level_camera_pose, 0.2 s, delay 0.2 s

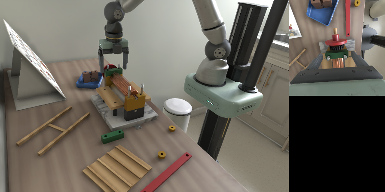R -103 356 831, -1 100 1, 86 0 51, 94. Base. Camera 506, 4 50 86, 100 -8 0
R474589458499600501586500551094 B500500500

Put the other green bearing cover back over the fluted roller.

R475577448500600501586500551094
